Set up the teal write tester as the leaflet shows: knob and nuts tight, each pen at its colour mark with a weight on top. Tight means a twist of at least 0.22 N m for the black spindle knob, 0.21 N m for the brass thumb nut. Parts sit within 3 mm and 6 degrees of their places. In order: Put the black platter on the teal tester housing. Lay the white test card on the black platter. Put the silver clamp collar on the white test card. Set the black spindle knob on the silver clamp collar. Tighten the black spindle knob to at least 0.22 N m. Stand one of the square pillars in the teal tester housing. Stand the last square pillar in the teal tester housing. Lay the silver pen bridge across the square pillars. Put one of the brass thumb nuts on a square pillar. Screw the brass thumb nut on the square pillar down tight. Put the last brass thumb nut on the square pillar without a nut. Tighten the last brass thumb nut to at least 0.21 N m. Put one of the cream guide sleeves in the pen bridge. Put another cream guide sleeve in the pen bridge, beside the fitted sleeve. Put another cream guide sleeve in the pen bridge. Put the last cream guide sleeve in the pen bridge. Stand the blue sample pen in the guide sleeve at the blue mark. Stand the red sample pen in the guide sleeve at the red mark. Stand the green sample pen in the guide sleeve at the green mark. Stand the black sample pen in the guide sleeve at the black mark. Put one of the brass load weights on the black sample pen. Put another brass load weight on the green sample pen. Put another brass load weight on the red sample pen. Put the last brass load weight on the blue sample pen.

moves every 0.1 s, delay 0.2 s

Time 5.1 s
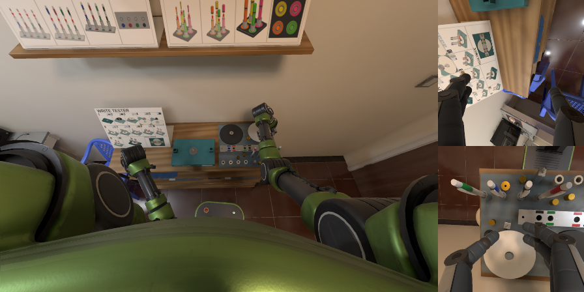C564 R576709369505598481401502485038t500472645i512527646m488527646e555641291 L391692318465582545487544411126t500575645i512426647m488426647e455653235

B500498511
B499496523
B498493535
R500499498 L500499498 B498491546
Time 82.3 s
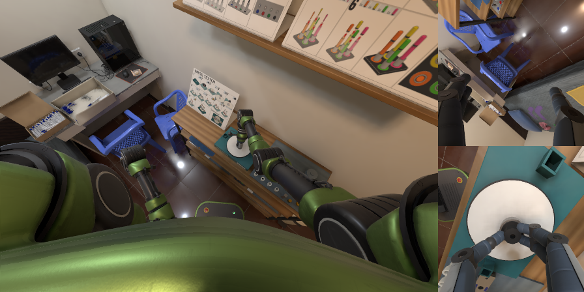C564 R535723364502600504532496595020t500482644i512518646m488519646e549636298 L391692318465582545487544411126t500575645i512426647m488426647e456653234

R501498499500578502500
R501498499501578502500
R501498499501578501500
R502498499501578501500
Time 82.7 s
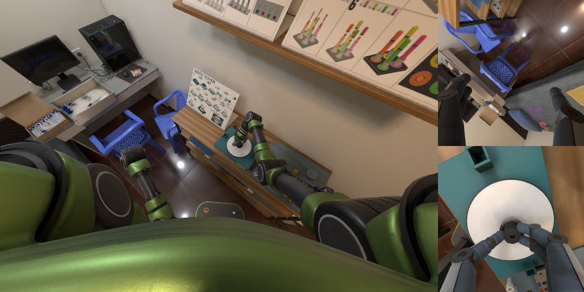C564 R535723365505600501594495535019t500482644i512518646m488519646e553643287 L391692318465582545487544411126t500575645i512426647m488426647e455653234

R502498499501578501500
R502498499502576501500
R502498498503572501500
R502499498503563501500
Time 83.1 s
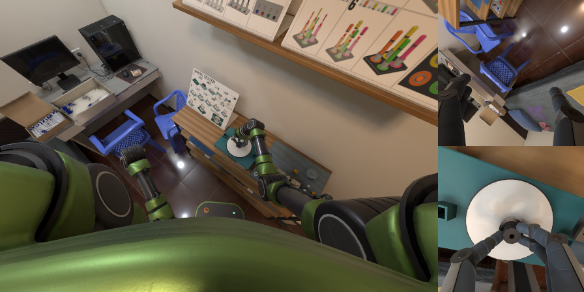C564 R535723365504600496586494449020t500481644i512517645m488518646e553649274 L391692318465582545487544411126t500575645i512426647m488426647e455653234

R501499498503549501500t500510497i500494498m500494498
R501499498502531500500t500502500i500499500m500499500
Rt500499500i500502500m500502500
Rt500498500i500503500m500503500
